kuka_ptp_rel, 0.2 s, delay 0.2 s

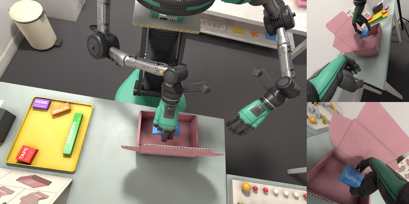R joints 34 8 -51 104 -3 -94 53, 469 28 867, 0 -2 -100, 100 -5 0, 51, tips 16 11 124, 24 77 125, 6 77 125, -10 43 56, -22 41 51. L joints -10 52 8 112 82 -59 -45, 417 296 851, 9 -10 -99, -64 76 -14, 26, tips 15 -26 125, 21 -68 125, 4 -67 126, -12 -67 121, -27 -70 109. Torso joints 279. Base. Camera 680 -75 1524, -43 7 -90, -6 99 10

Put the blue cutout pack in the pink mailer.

R: PTP_REL {A1 -1.25, A2 -0.74, A3 -1.40, A4 -4.39, A5 -1.55, A6 4.44, A7 1.40}
R: GRIP(35.8)
L: PTP_REL {A1 0.01, A2 -0.01, A3 0.00, A4 -0.07, A5 0.04, A6 -0.01, A7 -0.07}
